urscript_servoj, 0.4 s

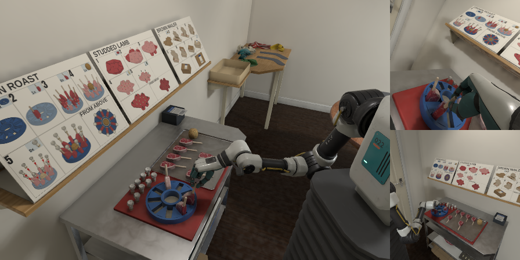R joints -5 19 112 14 -45 10, 489 -297 141, 40 7 -91, 92 -1 40, 0, tips 15 35 124, 16 56 125, 6 45 66, -10 42 59, -22 41 53. Torso joints 444. Base. Camera 593 443 884, -11 -83 -54, -99 11 3
servoj([-0.0926, 0.3232, 1.9510, 0.2477, -0.7824, 0.1711])
rq_move(255)
set_thumb([0.015, 0.035, 0.124])
set_index([0.016, 0.056, 0.125])
set_middle([0.006, 0.045, 0.066])
set_ring([-0.010, 0.042, 0.059])
set_little([-0.022, 0.041, 0.053])
set_torso([0.444])
set_base([0.000, 0.000, 0.0000])

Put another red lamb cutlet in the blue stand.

servoj([-0.0938, 0.2865, 1.9336, 0.2299, -0.7663, 0.1474])
rq_move(254)
set_thumb([0.015, 0.039, 0.123])
set_index([0.016, 0.052, 0.124])
